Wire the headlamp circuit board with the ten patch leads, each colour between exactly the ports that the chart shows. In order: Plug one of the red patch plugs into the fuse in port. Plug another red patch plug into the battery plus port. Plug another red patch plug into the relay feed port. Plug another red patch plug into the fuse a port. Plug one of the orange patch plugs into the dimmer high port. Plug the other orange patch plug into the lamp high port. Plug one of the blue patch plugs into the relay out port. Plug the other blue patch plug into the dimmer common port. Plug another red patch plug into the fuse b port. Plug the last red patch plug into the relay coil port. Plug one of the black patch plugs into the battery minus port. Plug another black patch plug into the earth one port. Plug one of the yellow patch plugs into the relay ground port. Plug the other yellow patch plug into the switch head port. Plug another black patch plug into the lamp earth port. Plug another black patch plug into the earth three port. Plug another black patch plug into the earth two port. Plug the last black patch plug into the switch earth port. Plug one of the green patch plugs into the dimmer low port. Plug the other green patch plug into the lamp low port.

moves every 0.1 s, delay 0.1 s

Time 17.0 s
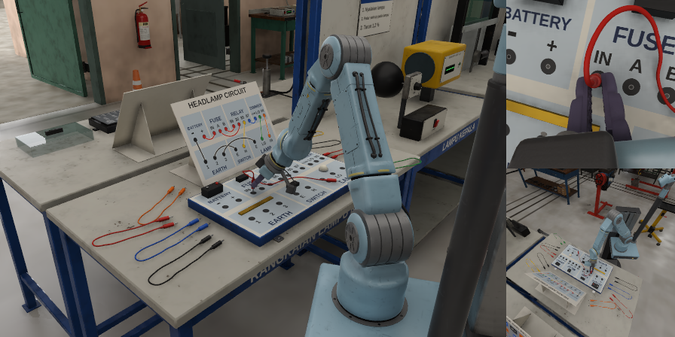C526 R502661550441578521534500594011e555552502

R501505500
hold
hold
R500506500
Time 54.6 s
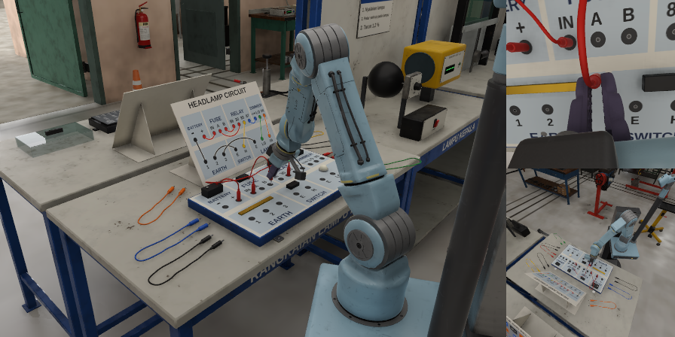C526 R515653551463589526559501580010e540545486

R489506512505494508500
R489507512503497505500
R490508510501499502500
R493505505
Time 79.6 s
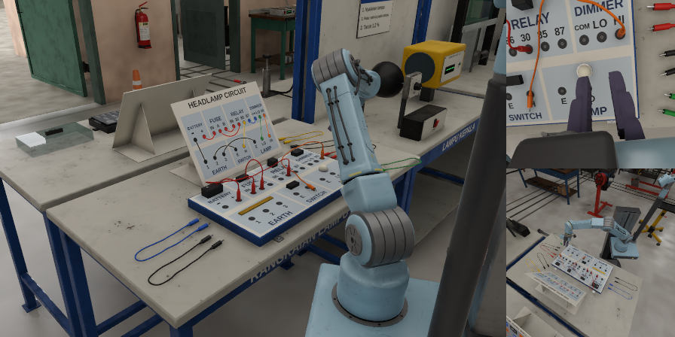C526 R568630598465589531568501574018e550564513

R478503473480513482500
R477507472477511483500
R478509474476509484500
R479512475475508483500e472528508
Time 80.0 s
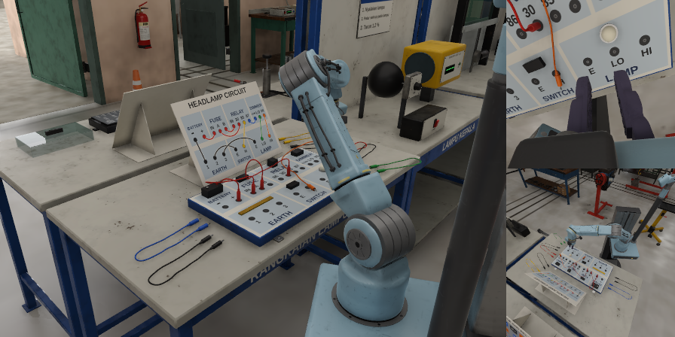C526 R558631585494599508582501557023e531566508

R479514476474506484500e477531513
R480517478473505485500
R482519479473504486500
R483523480473503486500
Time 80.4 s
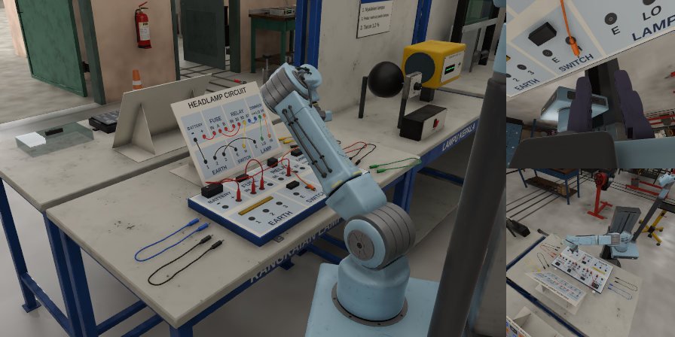C526 R550636575516594471588500547023e522577512

R486524483474502487500
R489528486477501489500
R492529491483500493500
R496526495491500496500
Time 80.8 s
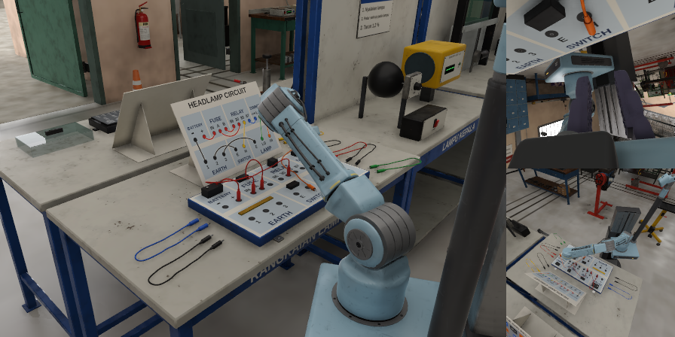C526 R543646567530573439590500544023e520591520

R498519498
R499510499
hold
R500500500
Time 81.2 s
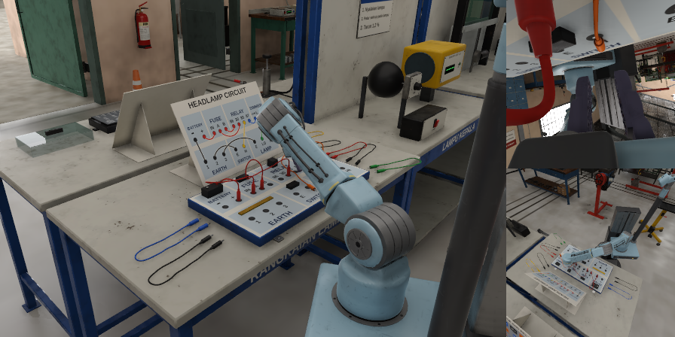C526 R542654566533567433590500544023e520598523

hold
R501501497e495501497
R506505490500499500500
R509509485500498500500
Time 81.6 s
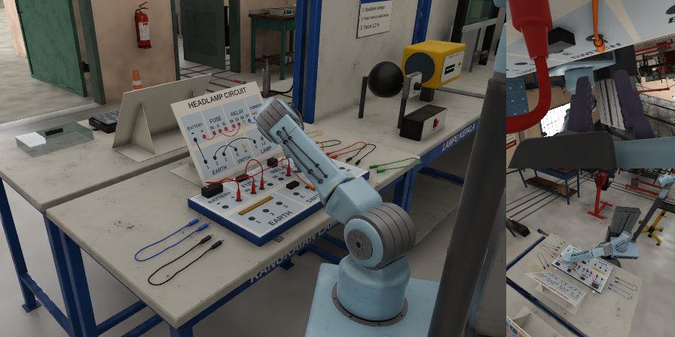C526 R543655565533567433590500544023e519598522

R510511483501497500500
R509513485
R506515489500498500500
R505516494
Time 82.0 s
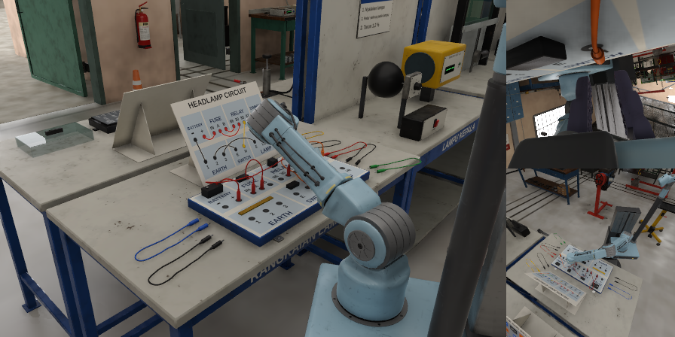C526 R547660558535567435588500547023e513597518

R502513497
R501508499
R500504500
hold
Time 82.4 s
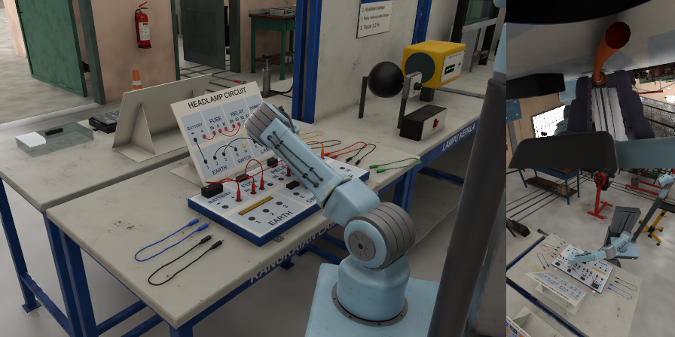C526 R548665557535567435588500548023e512599518

hold
R500500500500500500477
hold
hold
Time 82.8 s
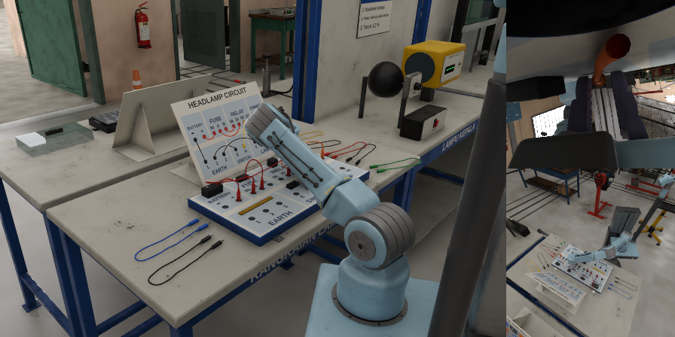C526 R548665557535567435588500548014e512600518

hold
hold
hold
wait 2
R500486501e500493496
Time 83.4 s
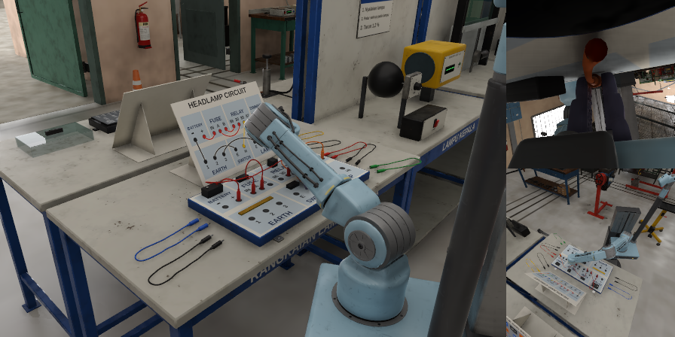C526 R548665557535567435588500548011e512600518

R501471502500499500500e503484495
R505457505501497501500e509473494
R511449510502495502500e515468494
R518445517506493504500e520466494
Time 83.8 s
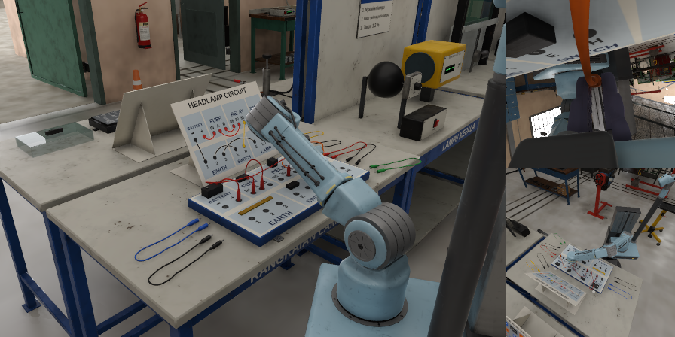C526 R549654558536568436587500550011e514593516

R524451524510491507500e523469496
R529464530515490511500
R531476533520491515500
R528488531522493517500
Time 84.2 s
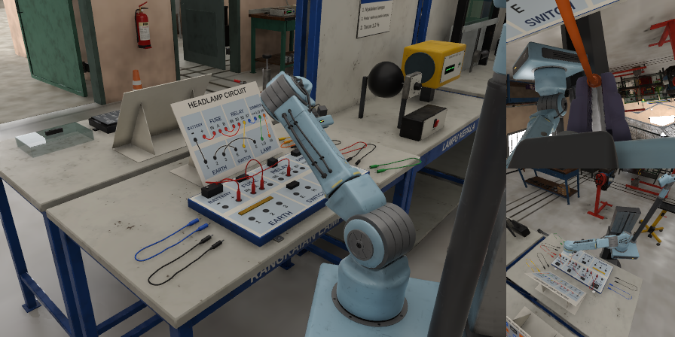C526 R559633568536580452580501560011e524579515

R524498528522495518500
R520504526522496520500
R517508524522497521500
R515511522522498520500e526485497
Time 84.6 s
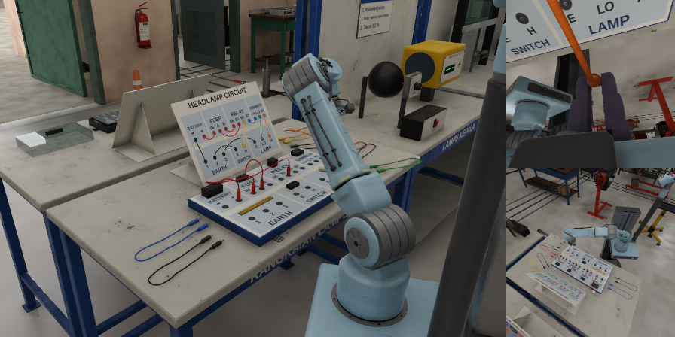C526 R570631580514598483573502568011e537569514

R513513520522499520500e527488498
R513516519522499521500e532490500
R512519517521499521500e535493502
R509523515520500522500e537498505
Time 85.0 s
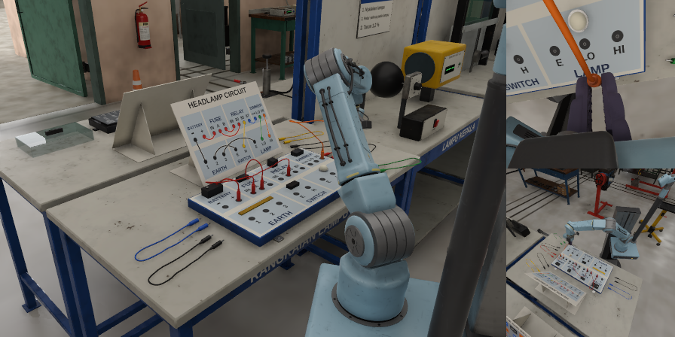C526 R576636589483597515570501571011e550563513

R508525513519500520500
R508528510517501517500
R506530507513501514500
R503529504508501509500
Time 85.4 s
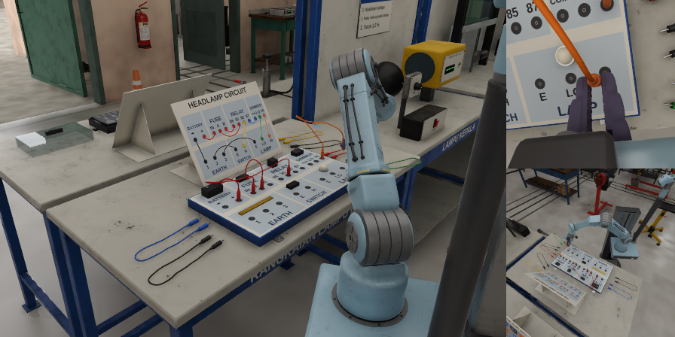C526 R580646595457581540569501573011e566564516

R501524501
R499513500
R500505500
hold
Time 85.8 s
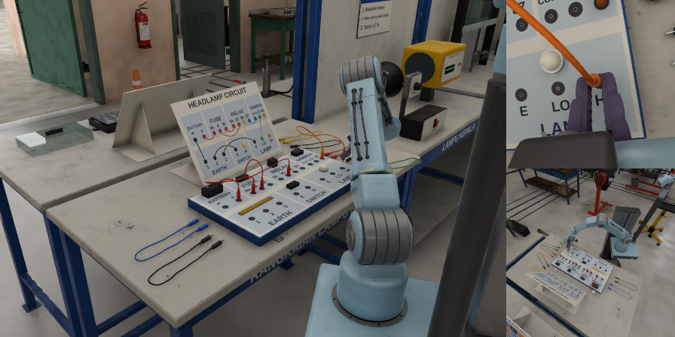C526 R581656597451574546569501572011e571569520

hold
hold
hold
hold
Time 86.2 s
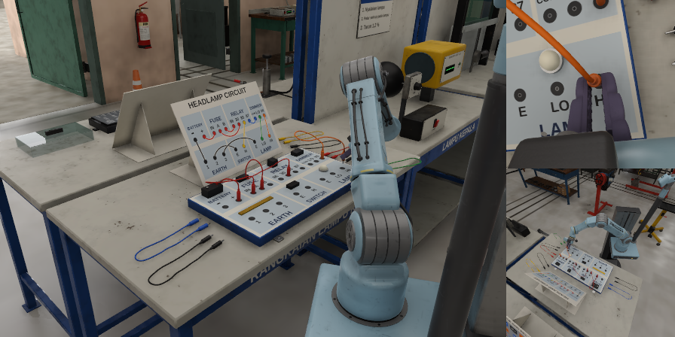C526 R581656597451574546569502572011e571569520

hold
R500502499
R500505499
R500509500
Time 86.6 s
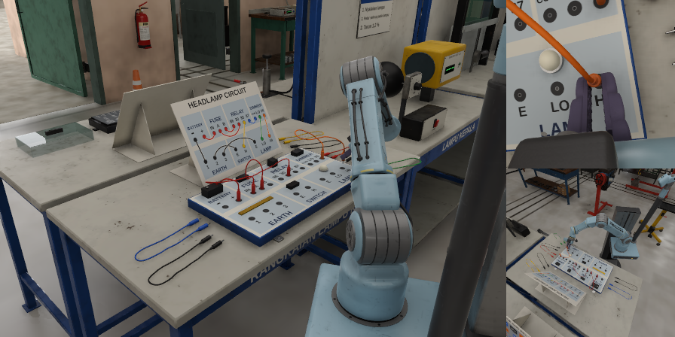C526 R581656597451574546569502572011e571569520

R500511500
R500511500
R500508500
hold
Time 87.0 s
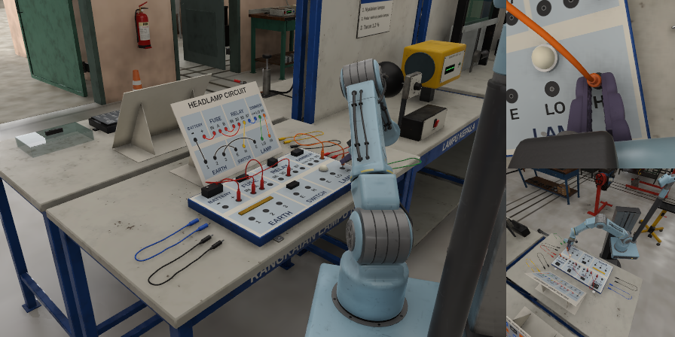C526 R581660597451574546569502572011e572571522

R500503499
hold
hold
R501506499
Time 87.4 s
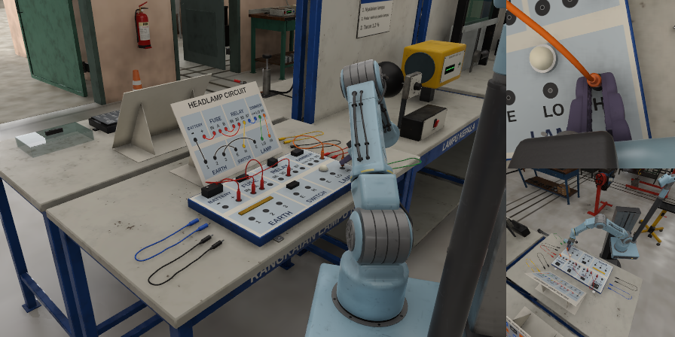C526 R580661597450574546569501572011e572572522

R501510499
R501511499
R500512499
R500512499
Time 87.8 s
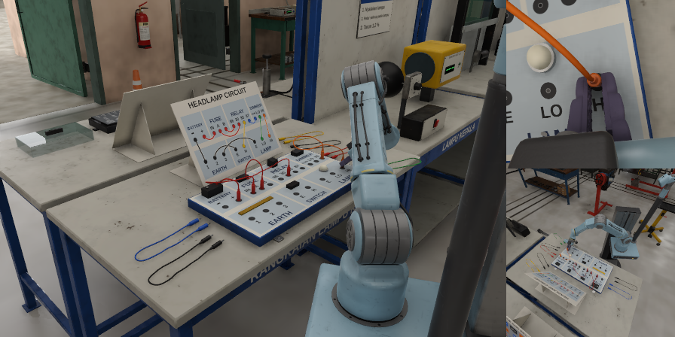C526 R580663597450573547569501572011e572573523

R500510499
R500504500
R500501500
hold
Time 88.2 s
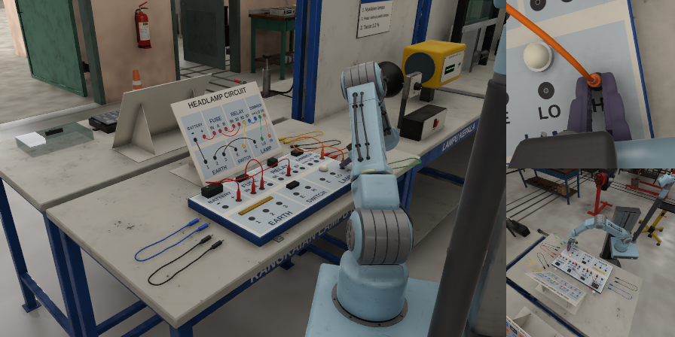C526 R581664597450573546569501572011e573573523

hold
R500501499499500500510
R500501499499500500507
hold
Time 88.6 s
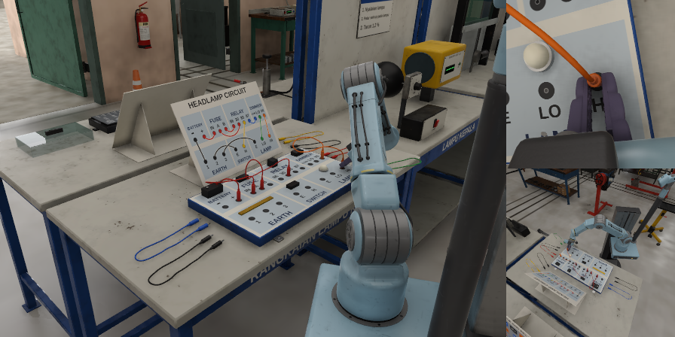C526 R581664596450574546569502572014e572573523

hold
R500498499
R501496497
R503489494
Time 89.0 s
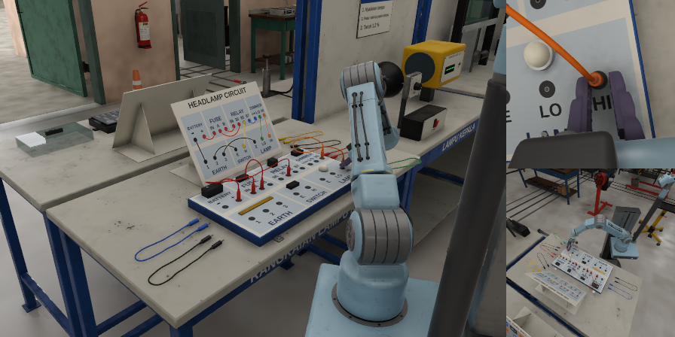C526 R581663596450574545569502572018e572573523

R506478491
R504465484500495499500
R499454476500488499500e500471475
R490451470499482499500
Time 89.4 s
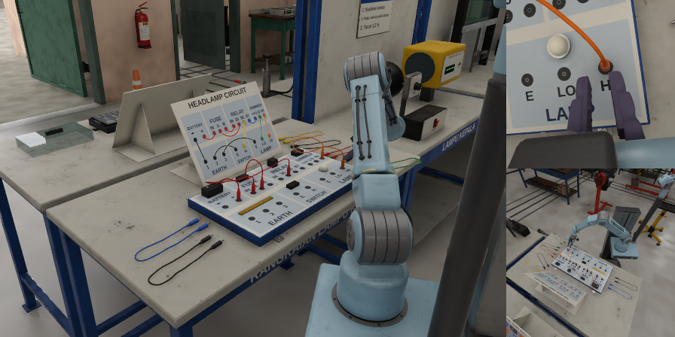C526 R582652590449574543565501576018e573566517

R478453465498476498500
R468459463498473496500
R461464461498471494500
R456470460497471493505
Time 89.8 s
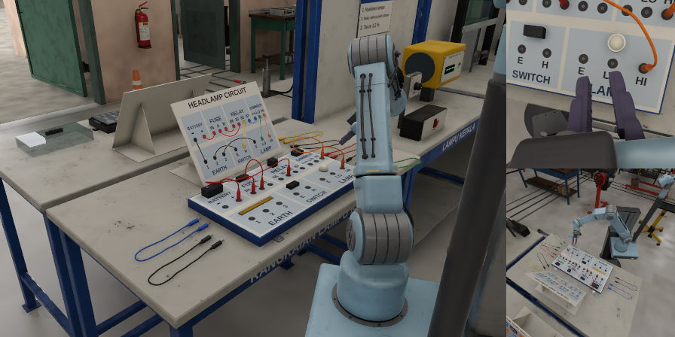C526 R572633575441578521535501594018e571553504

R454477462498473492500
R450482463499474490500
R449485464500476489500
R449489465500478488500
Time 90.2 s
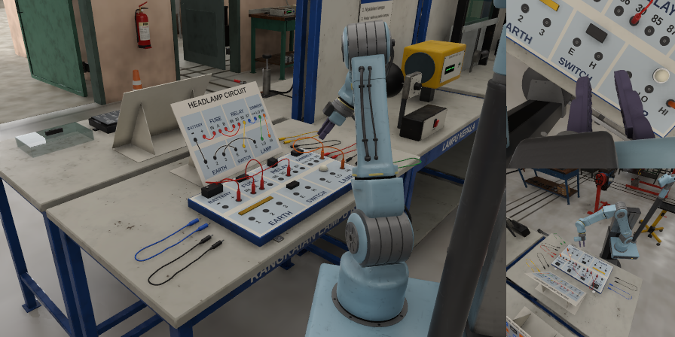C526 R552623558449586498497500600023e563544491

R447492465502478486500
R447496467504480485500
R447498468505481485500
R447501469506483484500
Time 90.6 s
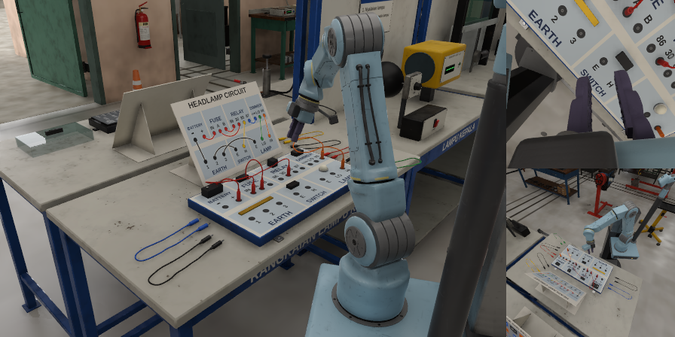C526 R529620543471595489466500594023e555538478

R447503470508484483500
R448506472509486483500
R448509473511487483500
R448512473513488482500
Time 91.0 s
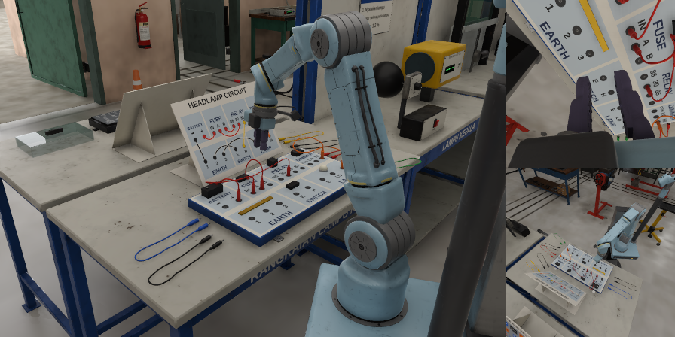C526 R507622531498600498446501584023e545537469

R449515474514489482500
R449519476515490481500
R451522478516492481500e445521483
R452526478518493481500
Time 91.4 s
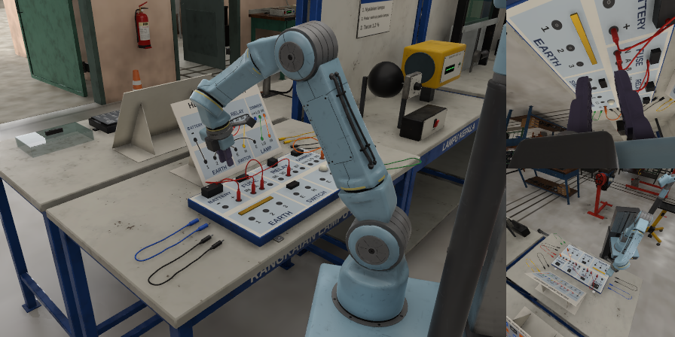C526 R484629520524595521433501574023e528541464

R454531479519493481500
R459536482519494481500
R465542485519496481500
R472545488516498485500
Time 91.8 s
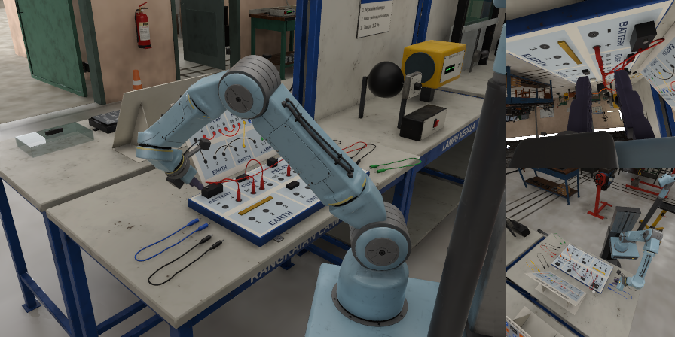C526 R465643512546574549427500568023e501557453

R480547492512498490500
R489541495507499494500
R495532497
R499520499
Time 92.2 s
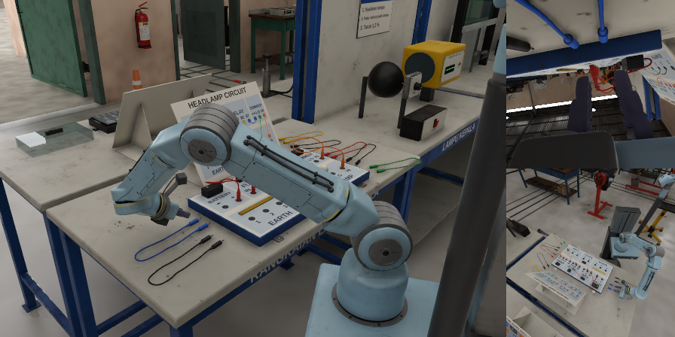C526 R456662508554558560426500567023e482578446

R500509500
R500502500
hold
hold
R504502508
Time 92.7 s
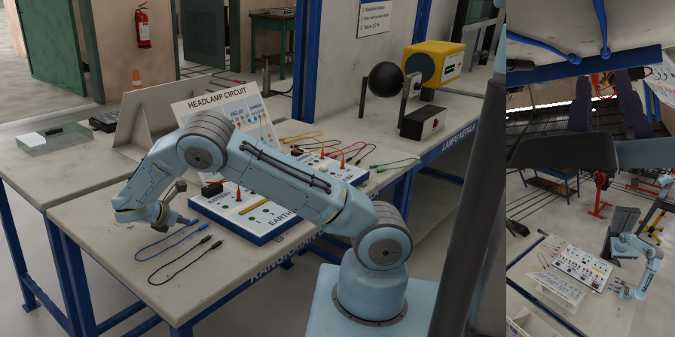C526 R456665508554559560426500567023e480582447

R509505515
R511507518
R510508516500499500500
R507510513
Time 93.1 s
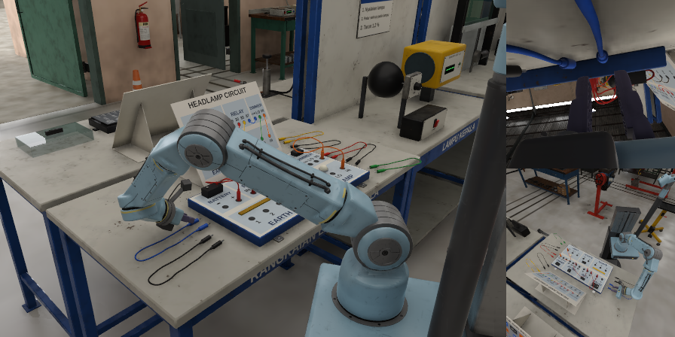C526 R459667513554559560426500567023e480582450

R505511509
R502509504
R501506501
R500503500
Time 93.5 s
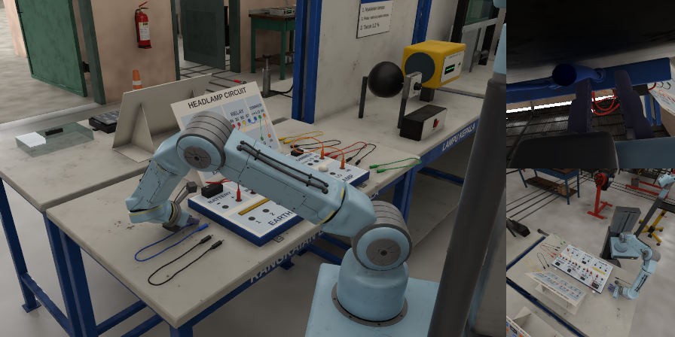C526 R461671518554559561425500566023e479584452

hold
R500500500500500500477
hold
hold
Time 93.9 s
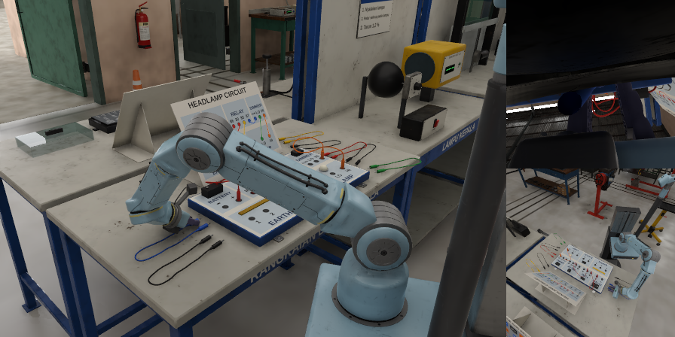C526 R461672518554559561425500566022e479585452

hold
hold
hold
hold
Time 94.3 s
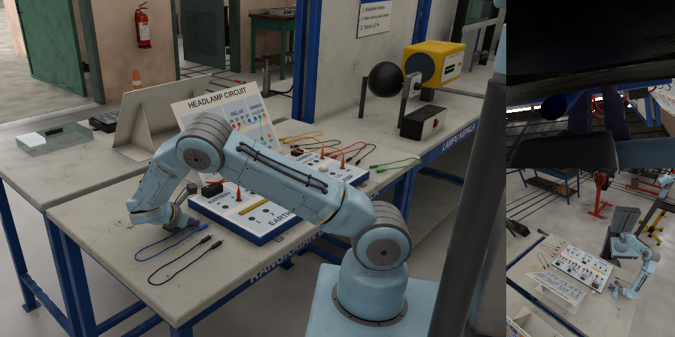C526 R462672518554559561425500566010e479585452

hold
R502490500
R503479501
R506464502498500502500
R508453503496500504500
